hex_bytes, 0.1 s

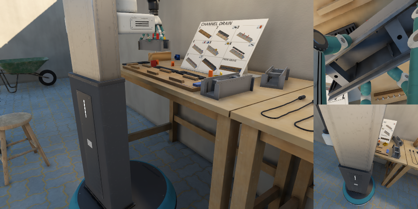R -18 59 1484, 0 100 0, 68 -1 73, 70, tips 0 -44 147, 98 -30 141, 26 34 146, -25 34 146, -104 -33 137. Base. Camera 1100, 0 34 94, 100 1 0

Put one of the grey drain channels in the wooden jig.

7BC6E389B81980D889A69800800800800800800800800800800800800800800800800800800
